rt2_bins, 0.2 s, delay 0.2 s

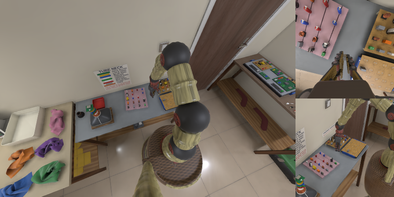R 548 6 108, 1 1 -100, 41 -91 -1, 9. Camera 43 177 998, 47 -11 -88, -22 -97 0

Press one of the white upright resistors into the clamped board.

0 108 93 128 128 128 175 255
